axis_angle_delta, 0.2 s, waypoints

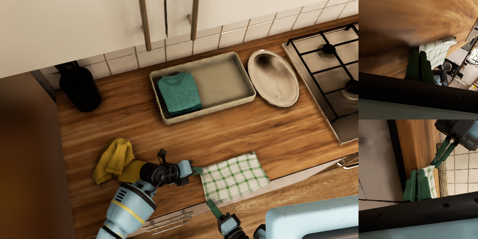R 392 228 915, 82 50 -26, 22 14 96, 2. L 508 267 932, 21 -74 -64, 17 -62 76, 2. Base. Camera 248 348 1944, 42 -1 -91, -2 -100 1

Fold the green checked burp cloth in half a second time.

right position: 0.1 -0.1 0.3; rotation: 0.93 0.25 -0.27 3.8; gripper: 0.0
left position: 0.0 -0.1 0.3; rotation: 0.90 0.43 0.00 2.2; gripper: 0.0
base: 0.0 0.0 0.0
